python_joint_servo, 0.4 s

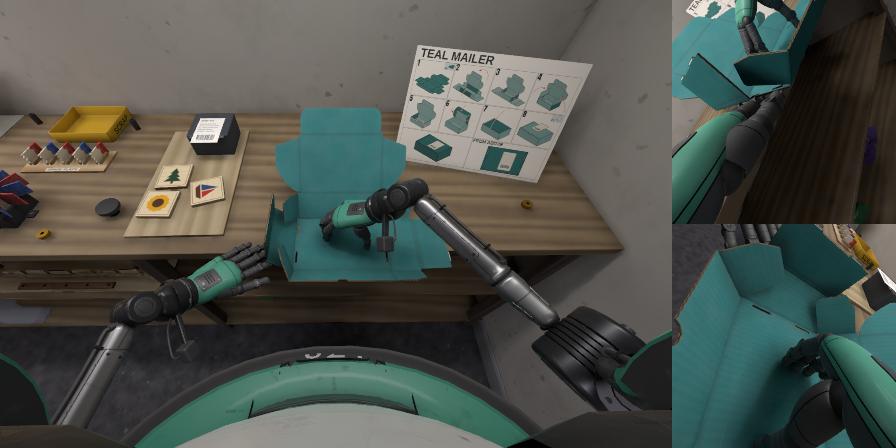R joints 20 24 -38 95 53 -65 -39, 413 -33 876, 1 1 -100, 30 95 1, 83, tips 15 -4 124, 21 95 125, 5 93 124, -12 97 122, -28 97 106. L joints -33 21 6 118 58 -47 -63, 310 211 845, 24 -7 -97, -64 74 -21, 28, tips 56 -104 74, 27 -142 99, 5 -152 103, -18 -145 98, -40 -123 85. Torso joints 391. Base. Head -1 55. Camera 75 -1 1439, 57 -1 -82, -2 -100 0
right.servo_j([0.346, 0.427, -0.672, 1.662, 0.932, -1.130, -0.686])
right.gripper.move(0.083)
right.move_thumb(0.015, -0.004, 0.124)
right.move_index(0.021, 0.095, 0.125)
right.move_middle(0.005, 0.093, 0.124)
right.move_ring(-0.012, 0.097, 0.122)
right.move_little(-0.028, 0.097, 0.106)
left.servo_j([-0.578, 0.372, 0.098, 2.057, 1.020, -0.822, -1.096])
left.gripper.move(0.028)
left.move_thumb(0.056, -0.104, 0.074)
left.move_index(0.027, -0.142, 0.099)
left.move_middle(0.005, -0.152, 0.103)
left.move_ring(-0.018, -0.145, 0.098)
left.move_little(-0.040, -0.123, 0.085)
torso.move(0.391)
base.move(0.000, 0.000, 0.000)
head.move(-0.020, 0.955)

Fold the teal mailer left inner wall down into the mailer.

right.servo_j([0.338, 0.425, -0.674, 1.632, 0.939, -1.114, -0.710])
right.gripper.move(0.082)
right.move_thumb(0.015, -0.002, 0.124)
right.move_middle(0.004, 0.095, 0.125)
right.move_ring(-0.013, 0.097, 0.122)
left.servo_j([-0.409, 0.464, 0.014, 2.131, 0.914, -1.078, -0.891])
left.gripper.move(0.030)
left.move_index(0.026, -0.144, 0.097)
left.move_middle(0.004, -0.153, 0.102)
left.move_ring(-0.018, -0.145, 0.097)
